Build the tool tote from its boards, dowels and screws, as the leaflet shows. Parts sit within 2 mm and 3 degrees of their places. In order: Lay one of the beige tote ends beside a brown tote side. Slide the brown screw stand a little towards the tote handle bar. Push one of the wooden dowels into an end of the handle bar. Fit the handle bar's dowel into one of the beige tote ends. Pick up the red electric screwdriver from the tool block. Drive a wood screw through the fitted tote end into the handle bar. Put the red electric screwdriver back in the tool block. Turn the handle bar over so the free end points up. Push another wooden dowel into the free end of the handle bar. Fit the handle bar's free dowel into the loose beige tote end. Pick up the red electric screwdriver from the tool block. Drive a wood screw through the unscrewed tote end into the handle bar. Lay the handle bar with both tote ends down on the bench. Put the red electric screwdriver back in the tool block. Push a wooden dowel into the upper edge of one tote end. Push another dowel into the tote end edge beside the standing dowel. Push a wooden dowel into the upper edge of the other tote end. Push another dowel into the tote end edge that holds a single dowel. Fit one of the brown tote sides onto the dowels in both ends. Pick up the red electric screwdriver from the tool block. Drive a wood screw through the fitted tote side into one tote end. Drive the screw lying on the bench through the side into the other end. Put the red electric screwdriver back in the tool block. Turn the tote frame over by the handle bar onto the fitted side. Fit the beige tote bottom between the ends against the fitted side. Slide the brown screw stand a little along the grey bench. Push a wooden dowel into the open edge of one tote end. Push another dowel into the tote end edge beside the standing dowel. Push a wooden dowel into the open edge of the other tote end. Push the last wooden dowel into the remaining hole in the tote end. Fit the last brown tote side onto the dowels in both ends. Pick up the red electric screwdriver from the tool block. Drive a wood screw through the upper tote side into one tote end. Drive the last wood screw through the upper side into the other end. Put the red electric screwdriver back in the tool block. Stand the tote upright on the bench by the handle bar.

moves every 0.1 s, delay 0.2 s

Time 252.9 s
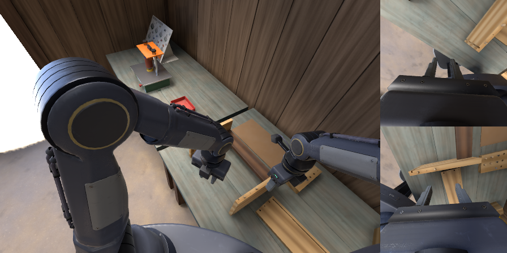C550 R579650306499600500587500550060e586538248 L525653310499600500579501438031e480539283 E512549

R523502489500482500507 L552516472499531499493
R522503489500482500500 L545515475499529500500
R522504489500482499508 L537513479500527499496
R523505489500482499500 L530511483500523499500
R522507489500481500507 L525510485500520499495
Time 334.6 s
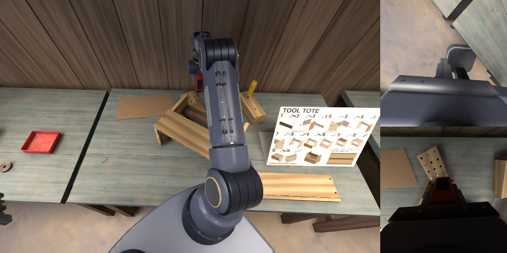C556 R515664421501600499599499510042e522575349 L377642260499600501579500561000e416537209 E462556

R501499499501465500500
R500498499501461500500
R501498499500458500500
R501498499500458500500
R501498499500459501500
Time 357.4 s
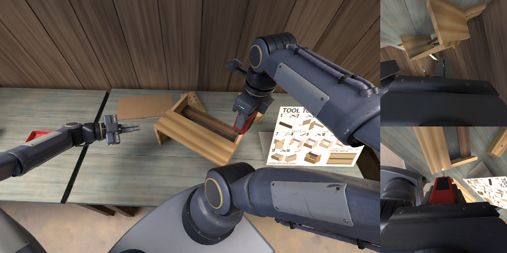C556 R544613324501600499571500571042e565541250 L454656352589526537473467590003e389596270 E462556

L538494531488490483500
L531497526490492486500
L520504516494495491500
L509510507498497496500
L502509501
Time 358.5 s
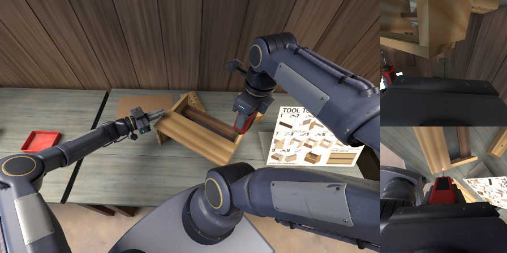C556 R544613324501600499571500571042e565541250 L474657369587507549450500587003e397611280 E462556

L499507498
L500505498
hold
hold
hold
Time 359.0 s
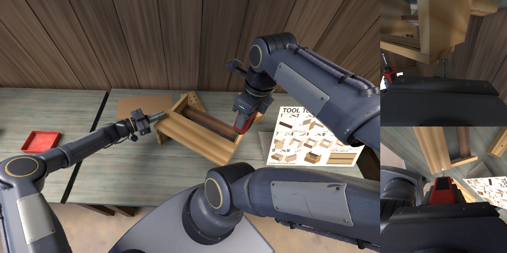C556 R544613324501600499571500571042e565541250 L474660369587507549451500587003e398613280 E462556

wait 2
L500500499
L500502499
L500503499
L499502499
L499502499
L500503499
hold
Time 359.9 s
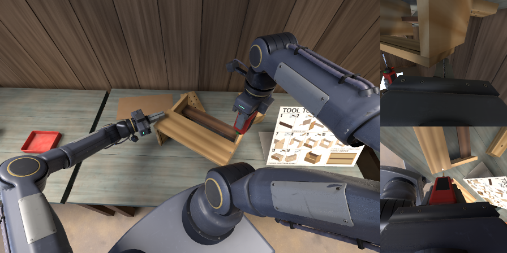C556 R544613324501600499571500571042e565541250 L474661369587507549451500587003e398614280 E462556

hold
hold
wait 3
L500499498500500499519
hold
hold
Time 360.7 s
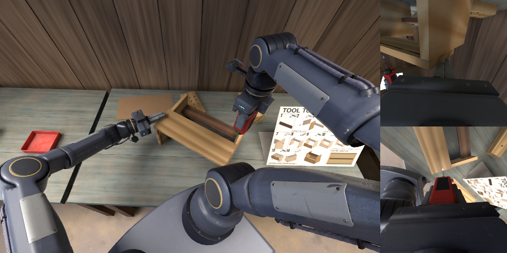C556 R544613324501600499571500571042e565541250 L474662369587507549451500587003e398614280 E462556

hold
hold
hold
hold
hold
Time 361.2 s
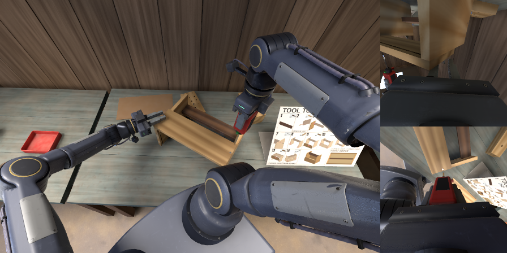C556 R544613324501600499571500571042e565541250 L474662369587506549451501587022e398615280 E462556

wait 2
R490499504 L490497494
R478499512 L480495487500500502500
R465500521 L473495481502501506500
R457500526 L473495476503502511500
R451500529 L475495473504502516500
R449500531 L476495471504503518500
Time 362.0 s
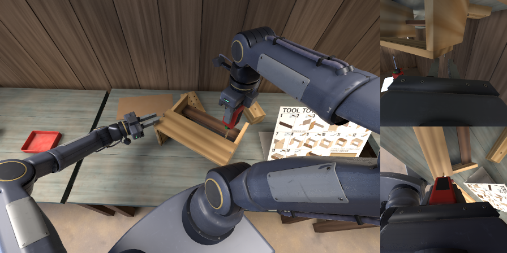C556 R531614332501600499571500571042e563537263 L464661362586513549452495587022e391607274 E462556

R450501530 L475495470505504519500
R454501528 L474496469504504519500
R463500522 L470494463504506520500
R468499519 L463492455505507523500
R466499520 L461491451505508523500
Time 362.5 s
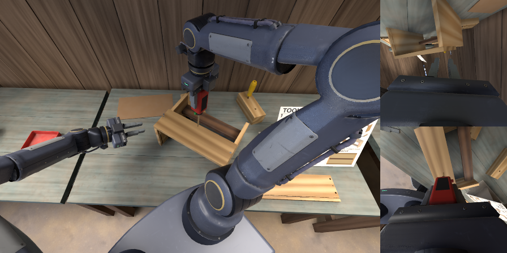C556 R507615347501600499571500571042e554534289 L450658346580539545463472589022e386585261 E462556

R460499525 L460491451504510523500
R453501529 L459492452502510522500
R450501531 L459491452502511521500
R455501528 L462491455502511519500
R463501522 L466492459501511518500
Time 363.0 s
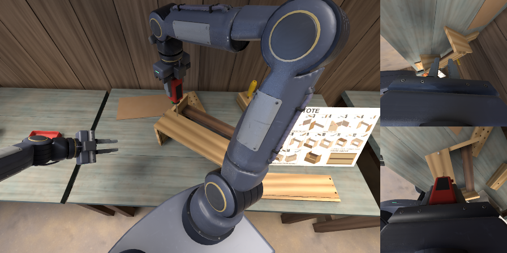C556 R485616362501600499571500571042e540538311 L428654321565566537493456590022e390561242 E462556

R478506514 L472493464500510516500
R491511506 L475494468500509514500
R499508501 L472493466499510515500
R501502499500500501500 L465492459499512517500
L460490454498514518500
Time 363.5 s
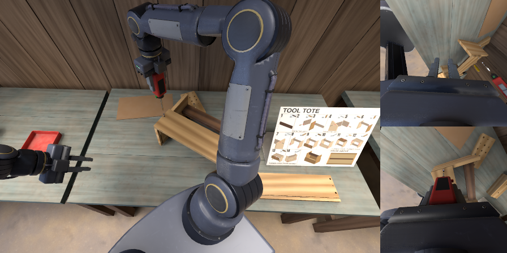C556 R474620369501600499571500571042e532542320 L412651301549583528522458588022e398549229 E462556

L458490451497516519500
L459490452496517519500
L461490454496516518500
L466491461496515516500
L474493470495513513500
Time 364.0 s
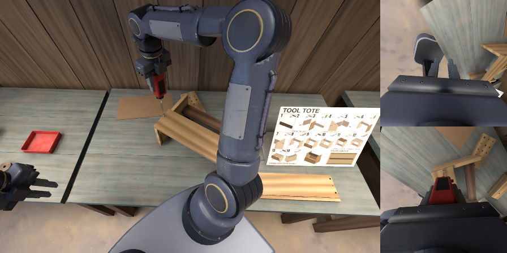C556 R474620369500600499571500571042e532542320 L391646277525596513557475578022e407541215 E462556

L476494473494513513500
L476493473494513514500
L481494477495511511500
L487496484496508507500
L494498492498504504500
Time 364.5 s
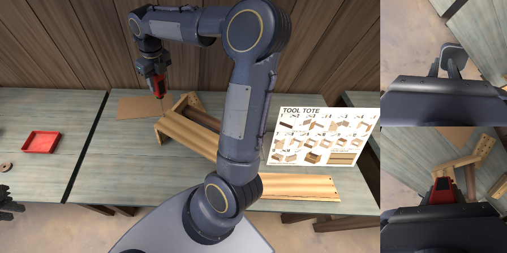C556 R474620369500600499571500571042e532543320 L378642263503600501577497564022e413538209 E462556

hold
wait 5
L501500500
hold
hold
L501499499
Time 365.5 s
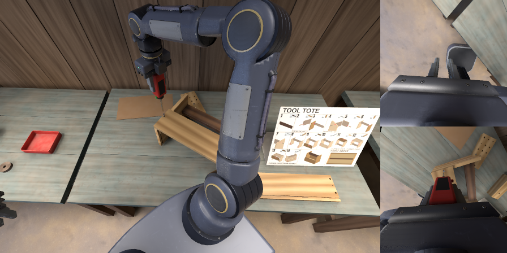C556 R474620369500600499571500571042e532542320 L376642261500600499579501561022e413538209 E462556

R500499499500502500500
R500500499500507500500
R501501500500513500500
R501502500500518500500
R500503499500522500500
R500504499500523500500
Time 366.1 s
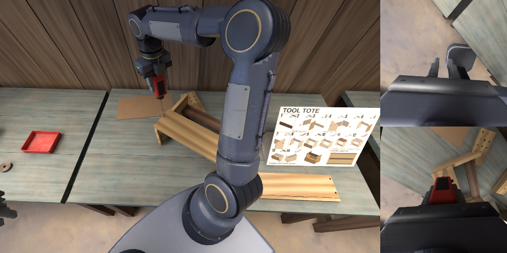C556 R474621369500600499582500558042e531542320 L376642261500600499579501561022e413538209 E462556

R501504499500523500500
R501503500500521500500
R500501500501516500500
R501500499501511500500
R501500499500507500500
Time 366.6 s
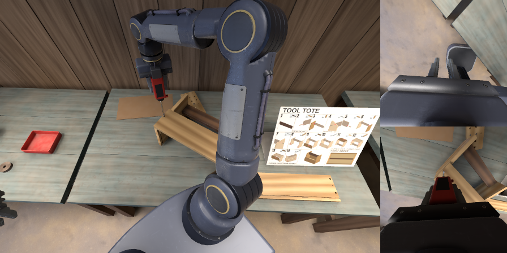C556 R473624369500600499597500522042e529542319 L376642261500600499579501561022e413538209 E462556

hold
hold
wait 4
R501500499
R501502499
R501503499
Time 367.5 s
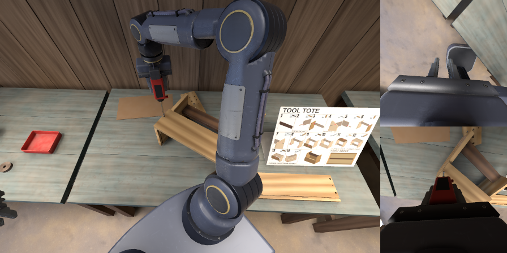C556 R473624369500600499599500516042e529542319 L376642261500600499579501561022e413538209 E462556

R501502499
hold
R501500499
hold
hold
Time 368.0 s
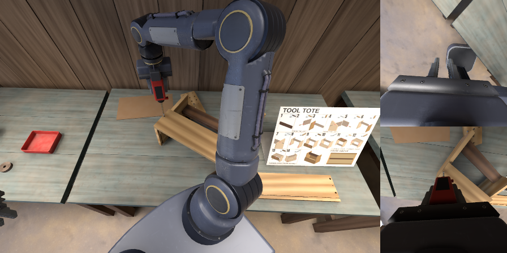C556 R474626369500600499599500516042e529542320 L376642261500600499579501561022e413538209 E462556

hold
R501501499
R501504499
R501508499
R501511499
